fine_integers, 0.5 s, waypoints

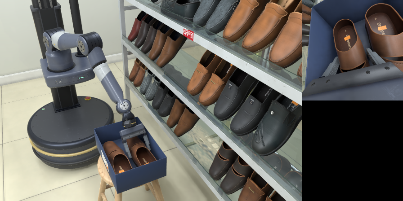R 757 202 487, 67 4 -74, -2 -100 -8, 85. Camera 1654 -139 1389, -77 35 -54, 42 91 -2
75660,20224,48673,-28694,675,-11092,8516

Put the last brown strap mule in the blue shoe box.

75615,20120,51351,-28693,679,-11109,8486
